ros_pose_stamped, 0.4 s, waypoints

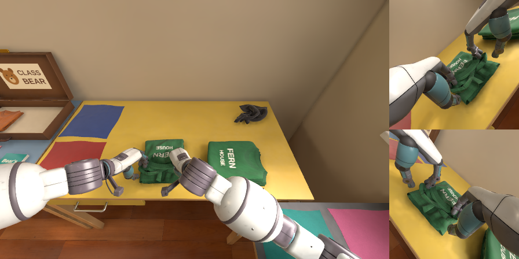R 540 66 795, 14 6 -99, 92 37 15, 32, tips 22 31 153, 29 84 154, 6 84 155. L 537 235 795, 13 -5 -99, -92 37 -14, 32, tips 22 -32 153, 30 -84 155, 6 -84 154. Base. Head 0 48. Camera 203 0 1422, 67 0 -74, 0 -100 0
right_pose: {position: {x: 0.5397, y: 0.0661, z: 0.7949}, orientation: {x: 0.560, y: 0.825, z: 0.062, w: 0.042}}
right_gripper: {position: 0.0325}
right_thumb: {thumb_x: 0.0216, thumb_y: 0.0315, thumb_z: 0.1532}
right_index: {index_x: 0.0295, index_y: 0.0843, index_z: 0.1544}
right_middle: {middle_x: 0.0058, middle_y: 0.0844, middle_z: 0.1545}
left_pose: {position: {x: 0.5373, y: 0.2349, z: 0.7949}, orientation: {x: -0.559, y: 0.826, z: -0.057, w: 0.038}}
left_gripper: {position: 0.0321}
left_thumb: {thumb_x: 0.0217, thumb_y: -0.0316, thumb_z: 0.1534}
left_index: {index_x: 0.0299, index_y: -0.0841, index_z: 0.1548}
left_middle: {middle_x: 0.0059, middle_y: -0.0841, middle_z: 0.1542}
base: {forward: 0.0000, left: 0.0000, turn_left: 0.000}
head: {pan: 0.002, tilt: 0.837}

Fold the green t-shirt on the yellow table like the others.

right_pose: {position: {x: 0.5415, y: 0.0672, z: 0.8220}, orientation: {x: 0.561, y: 0.827, z: 0.033, w: 0.019}}
right_gripper: {position: 0.0332}
right_thumb: {thumb_x: 0.0216, thumb_y: 0.0311, thumb_z: 0.1533}
right_index: {index_x: 0.0296, index_y: 0.0849, index_z: 0.1543}
right_middle: {middle_x: 0.0058, middle_y: 0.0850, middle_z: 0.1547}
left_pose: {position: {x: 0.5396, y: 0.2346, z: 0.8215}, orientation: {x: -0.561, y: 0.827, z: -0.029, w: 0.019}}
left_gripper: {position: 0.0319}
left_thumb: {thumb_x: 0.0216, thumb_y: -0.0312, thumb_z: 0.1532}
left_index: {index_x: 0.0302, index_y: -0.0843, index_z: 0.1544}
left_middle: {middle_x: 0.0059, middle_y: -0.0848, middle_z: 0.1544}
head: {pan: 0.004, tilt: 0.837}
